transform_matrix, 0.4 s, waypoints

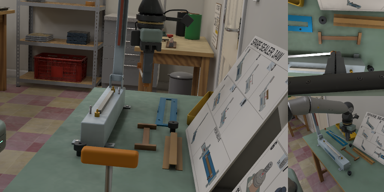R 562 -23 149, 1 0 -100, 15 -99 0, 1. Base. Camera 624 -1091 360, -6 97 -23, 99 8 7
matrix: 0.988 0.153 0.005 0.562 0.153 -0.988 0.003 -0.023 0.006 -0.002 -1.000 0.149; gripper: 0.001
base: 0.000 0.000 0.000

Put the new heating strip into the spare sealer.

matrix: 1.000 0.017 0.006 0.467 0.016 -1.000 0.005 -0.090 0.006 -0.004 -1.000 0.151; gripper: 0.000
